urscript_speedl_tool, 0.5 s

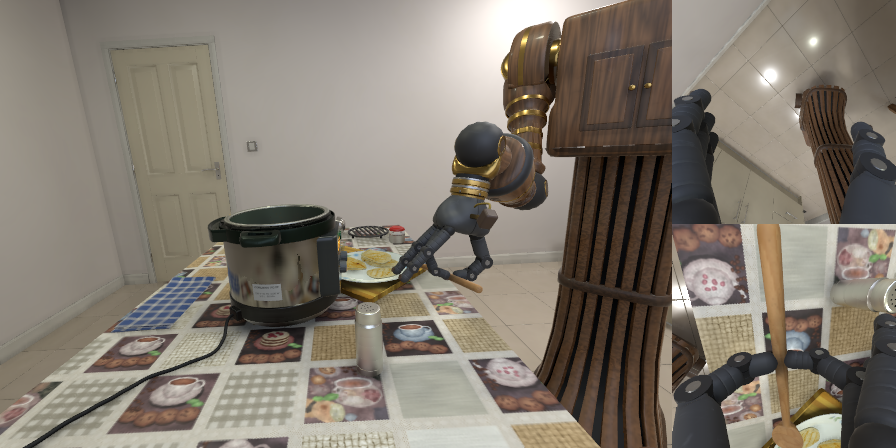R 184 228 496, -24 96 -13, -97 -24 -5, 5, tips 0 -15 128, 23 86 142, 0 7 130, -23 86 142. L 716 -75 237, 0 100 0, -71 0 70, 126, tips 0 76 145, 23 -74 147, 0 -74 147, -23 -74 147. Camera 1114, -1 23 97, 100 5 0

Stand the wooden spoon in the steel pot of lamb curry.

speedl(in_tool([-0.055, 0.111, -0.127, -0.44, 0.16, 0.54]), a=5) # right
rq_move(255) # right
set_thumb([0.000, 0.000, 0.000]) # right
set_index([0.000, -0.009, 0.002]) # right
set_middle([0.000, 0.000, 0.000]) # right
set_ring([0.000, -0.009, 0.002]) # right
speedl(in_tool([0.000, 0.000, 0.000, 0.00, 0.00, 0.00]), a=5) # left
rq_move(0) # left
set_thumb([0.000, 0.000, 0.000]) # left
set_index([0.000, 0.000, 0.000]) # left
set_middle([0.000, 0.000, 0.000]) # left
set_ring([0.000, 0.000, 0.000]) # left
